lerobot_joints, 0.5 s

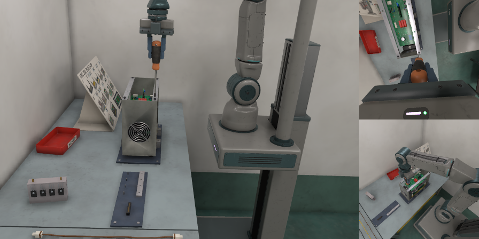R joints -5 -3 12 102 1 81 113, 410 110 415, 0 0 -100, -99 12 0, 31. Torso joints 505. Base. Camera 388 1250 639, -6 -92 -38, -100 4 6
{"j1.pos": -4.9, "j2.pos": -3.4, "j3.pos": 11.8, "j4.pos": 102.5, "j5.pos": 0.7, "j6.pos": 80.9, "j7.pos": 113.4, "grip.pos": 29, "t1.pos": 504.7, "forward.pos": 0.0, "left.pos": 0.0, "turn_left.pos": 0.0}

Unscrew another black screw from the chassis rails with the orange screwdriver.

{"j1.pos": -5.1, "j2.pos": -3.3, "j3.pos": 11.9, "j4.pos": 103.6, "j5.pos": 0.6, "j6.pos": 79.7, "j7.pos": 111.9, "grip.pos": 20, "t1.pos": 504.7, "forward.pos": 0.0, "left.pos": 0.0, "turn_left.pos": 0.0}
